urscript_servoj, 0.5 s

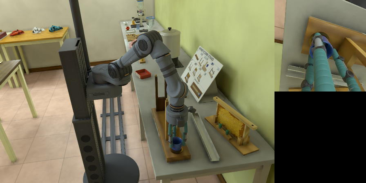R joints 51 -1 43 107 -9 35 60, 399 -405 87, 0 0 -100, -87 49 0, 55. Torso joints 783. Base. Camera 169 -1244 865, 6 87 -49, 99 -10 -7
servoj([0.8839, -0.0119, 0.7533, 1.8605, -0.1498, 0.6085, 1.0499])
rq_move(145)
set_torso([0.783])
set_base([0.000, 0.000, 0.0000])

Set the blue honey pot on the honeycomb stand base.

servoj([0.8820, -0.0108, 0.7676, 1.8556, -0.1480, 0.5976, 1.0517])
rq_move(161)
set_base([0.000, 0.000, -0.0001])
